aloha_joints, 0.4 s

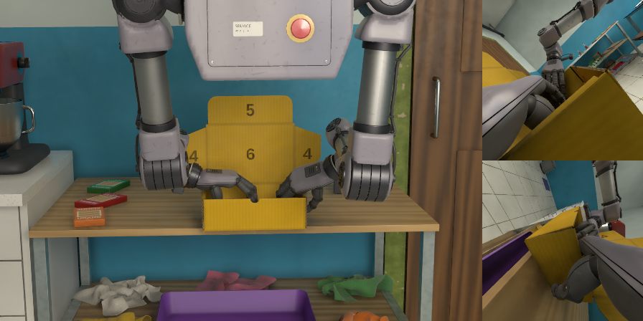R joints -5 -5 107 43 -75 -109, 449 -110 852, 58 14 -80, -9 99 11, 49, tips 15 24 124, 25 93 125, 5 82 126, -13 74 122, -37 88 109. L joints 9 -4 86 63 -89 -91, 437 31 850, 9 -50 -86, 5 86 -50, 35, tips 15 -22 124, 23 -72 125, 5 -72 125, -13 -72 122, -34 -73 109. Torso joints 537. Base. Camera -1346 89 1309, 98 -3 -18, -3 -100 -1
[0.159, -0.071, 1.504, 1.102, -1.562, -1.582, 0.37, 0.015, -0.022, 0.124, 0.023, -0.072, 0.125, 0.005, -0.072, 0.125, -0.013, -0.072, 0.122, -0.034, -0.073, 0.109, -0.083, -0.084, 1.868, 0.755, -1.312, -1.898, 0.51, 0.015, 0.024, 0.124, 0.025, 0.093, 0.125, 0.005, 0.082, 0.126, -0.013, 0.074, 0.122, -0.037, 0.088, 0.109, 0.537, 0.000, 0.000, 0.000]

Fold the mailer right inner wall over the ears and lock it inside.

[0.159, -0.069, 1.489, 1.106, -1.557, -1.594, 0.53, 0.013, -0.006, 0.125, 0.023, -0.072, 0.125, 0.005, -0.073, 0.125, -0.013, -0.072, 0.122, -0.034, -0.073, 0.109, -0.085, -0.071, 1.873, 0.757, -1.306, -1.890, 0.49, 0.015, 0.026, 0.124, 0.024, 0.093, 0.125, 0.005, 0.081, 0.125, -0.013, 0.073, 0.122, -0.037, 0.088, 0.109, 0.537, 0.000, 0.000, 0.000]
